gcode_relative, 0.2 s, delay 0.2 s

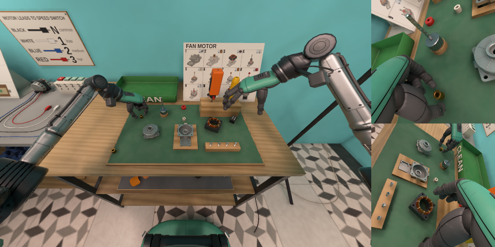R 485 -202 165, 0 0 -100, 26 97 0, 96, tips 15 -12 123, 21 106 124, 4 106 125, -13 107 122, -28 104 102. L 595 224 34, 1 1 -100, -55 84 0, 16, tips 15 -25 125, 15 -68 125, 6 -43 75, -10 -40 66, -21 -39 60. Base. Head 0 39. Camera 148 0 455, 68 0 -74, 0 -100 0

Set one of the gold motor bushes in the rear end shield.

T2 G91 G1 X0.0 Y0.0 Z0.0 A0.0 B0.0 C0.0 S11.0
T2 M100 (thumb) -0.2 -4.9 0.0
T2 M100 (index) 0.3 2.8 1.0
